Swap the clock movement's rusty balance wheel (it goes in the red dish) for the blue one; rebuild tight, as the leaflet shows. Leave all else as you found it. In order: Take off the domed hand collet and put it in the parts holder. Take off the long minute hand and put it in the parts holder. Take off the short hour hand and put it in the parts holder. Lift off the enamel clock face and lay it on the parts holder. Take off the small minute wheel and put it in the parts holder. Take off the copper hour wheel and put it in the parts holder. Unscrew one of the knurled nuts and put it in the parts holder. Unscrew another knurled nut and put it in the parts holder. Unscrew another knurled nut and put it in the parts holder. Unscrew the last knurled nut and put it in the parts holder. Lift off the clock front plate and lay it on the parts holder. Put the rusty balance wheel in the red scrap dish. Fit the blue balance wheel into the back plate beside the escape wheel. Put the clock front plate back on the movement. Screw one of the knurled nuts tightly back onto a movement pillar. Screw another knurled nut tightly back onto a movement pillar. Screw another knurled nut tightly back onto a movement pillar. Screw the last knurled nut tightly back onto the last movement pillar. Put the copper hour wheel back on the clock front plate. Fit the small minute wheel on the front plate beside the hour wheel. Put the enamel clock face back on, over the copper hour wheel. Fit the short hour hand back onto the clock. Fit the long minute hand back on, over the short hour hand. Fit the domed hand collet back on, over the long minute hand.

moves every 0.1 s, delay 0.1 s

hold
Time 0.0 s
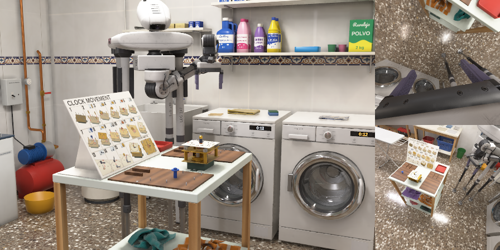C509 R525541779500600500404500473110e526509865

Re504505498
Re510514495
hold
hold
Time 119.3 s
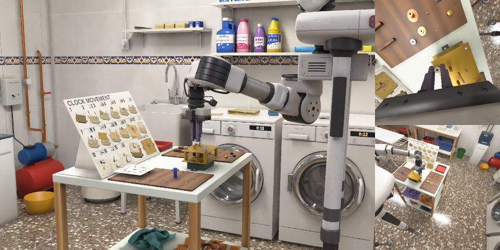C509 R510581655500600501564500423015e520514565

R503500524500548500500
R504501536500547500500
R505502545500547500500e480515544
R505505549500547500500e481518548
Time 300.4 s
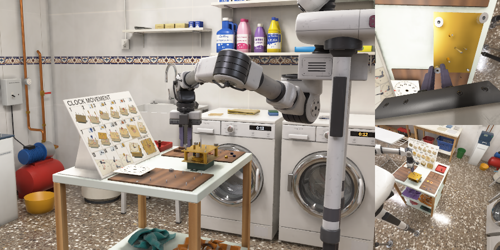C509 R501583632500600501599500484015e533509549

R500503500
R500502500499499500500
hold
hold
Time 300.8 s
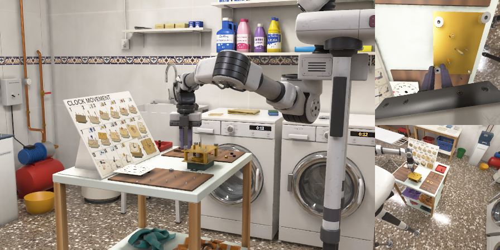C509 R501584632500600501599500485015e532509549

R500501500500524500500e497512497
R500501500500548500500
R500501499500560499500
R501501499500561500500
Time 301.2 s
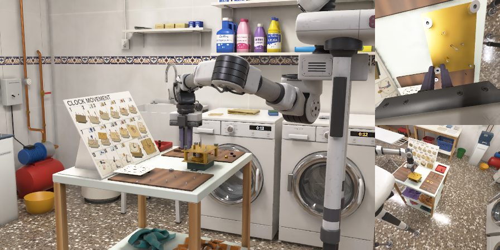C509 R501584632500600501584500446015e531514548

R500501499500561500500
R500501499500561500500
R500501499500560500500
R500501499500560500500e496518498
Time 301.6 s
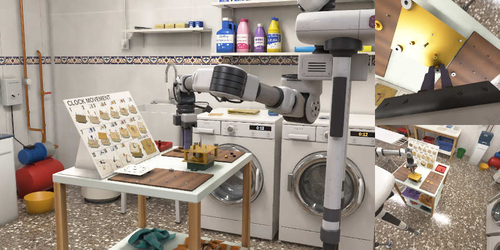C509 R501584632500600501513501401015e530521547

R500501499500561500500
R500501499500561500500
R500501499500561500500
R500501500500560500500
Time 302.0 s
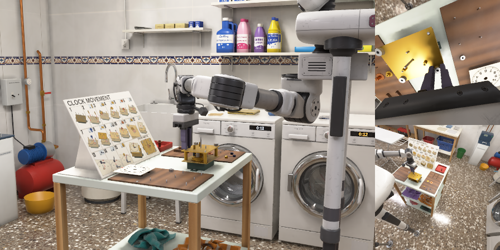C509 R501584632500600501434500425015e529527546

R500501500500560500500
R500501500500561500500
R500501500500561500500e497516501
R500501500500561500500
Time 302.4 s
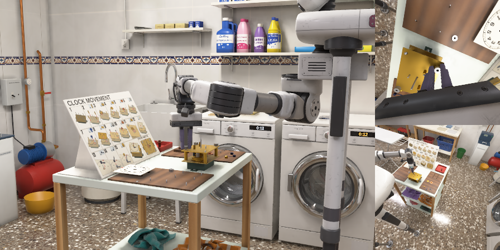C509 R500584632500600501400500501015e528532546

R500501500500561500500
R500501500500561500500
R500501501500560500500
R500501501500560500500
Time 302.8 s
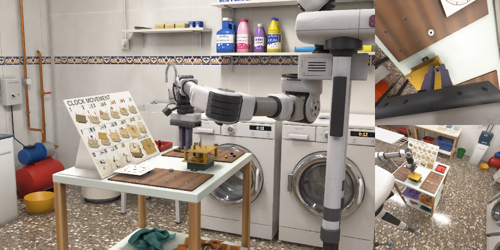C509 R500584632500600501435499576015e527536546

R500502501500561500500
R501502501500561500500
R501502501500561500500
R501501501500561500500e500494501
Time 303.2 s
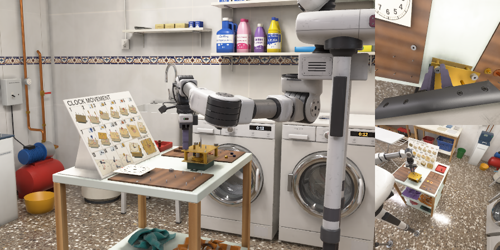C509 R500584632500600501515499599015e526539546

R501501501500561500500
R501502501500556500510
R501502500500537500506
R501501500500512500500
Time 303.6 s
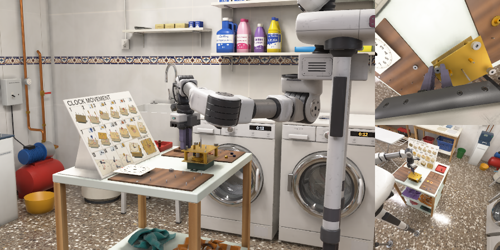C509 R500584632500600501582499557015e526538547

R501501500500479500500
R501501499500453500500
R501500499500440500500
R500500500500437500500
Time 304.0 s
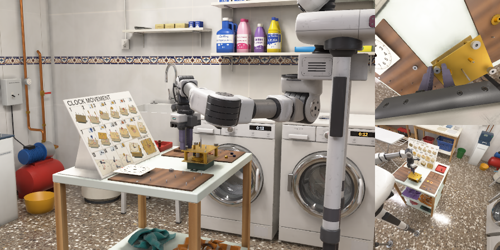C509 R501584632500600501546499589021e527536546

R500500500500437500500
R500500500500438500500
R500500500500438500500
R500500500501438500500
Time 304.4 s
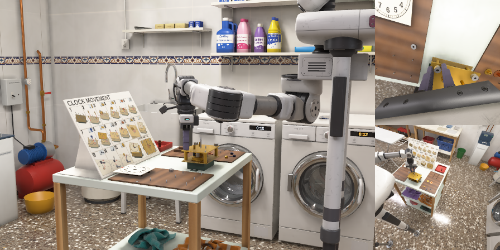C509 R501584632500600501471499596021e528531546

R499500500501438500500
R500500500500438500500
R500499500500438500500
R500499500500438500500
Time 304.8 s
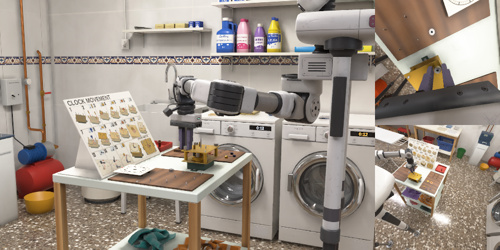C509 R501584632500600500408500539021e528526546

R500500499500438500500
R500500500500438500500
R500500500500438500500
R500500500500437500500
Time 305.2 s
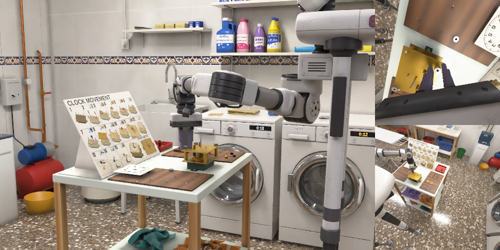C509 R501584632500600500411500454021e530520547

R500500500500437500500
R499499500500438501500
R500499500500438501500e502495500
R500500500500438500500e500502498
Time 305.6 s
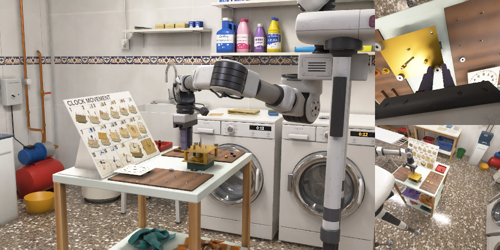C509 R501584632500600500490500400021e531514548

R500501500501438500500
R500500500500438500500e500500499
R500500500500438500500e500502499
R500500500500438500500
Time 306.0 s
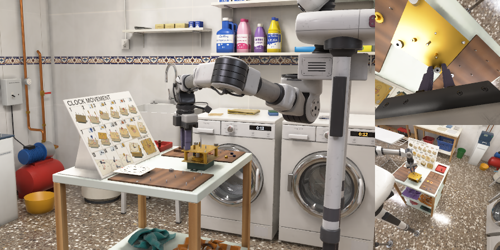C509 R501584632500600500562500422021e531514548

R500500500500438500500
R500499500500442500479
R500500500500462500500
R500500500500484500500
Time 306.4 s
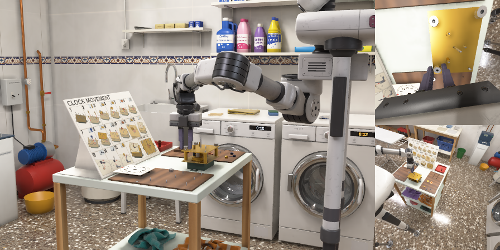C509 R501584632500600501600500493021e533508550

R500500500
hold
hold
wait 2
R500500500500525500500e497512496
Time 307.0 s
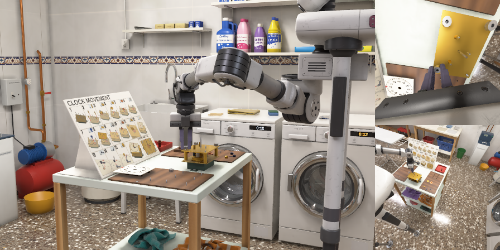C509 R501584632500600500600500499015e533507550

R500500500500549500500
R500500500500561500500
R500500500500562500500
R500500500500562500500
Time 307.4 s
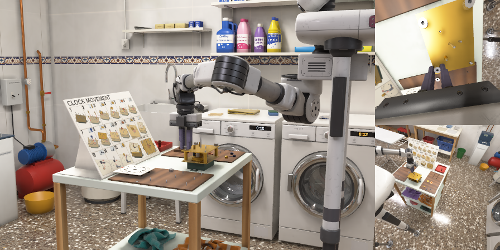C509 R501584632500600500579500438015e531515548

R501500500500562500500
R501500500500562500500e496518497
R501500500500563500500
R501500500500563500500
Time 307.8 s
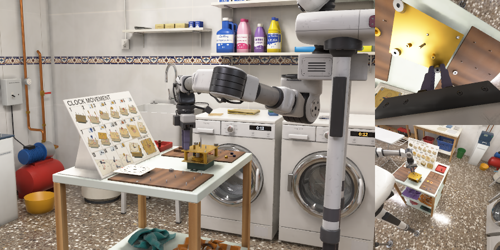C509 R500584632500600501503501400015e529522546

R501500500500562500500
R501500500499562500500
R501500500499562500500e496517500
R501501500500562499500
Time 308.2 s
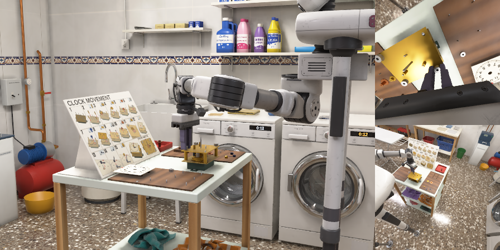C509 R500584632499600500425500434015e528527546

R501501500500562499500
R501501500500563500500
R501501500500563500500
R501501500500562500500
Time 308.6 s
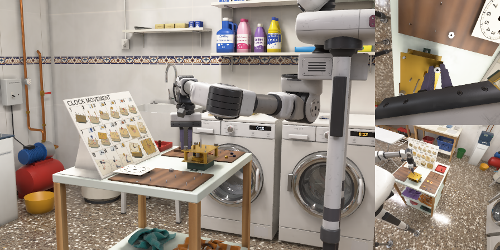C509 R500584632499600501401499517015e527533546

R501501500500562500500
R501501500500562500500
R500501500500562500500
R500501500500562500500
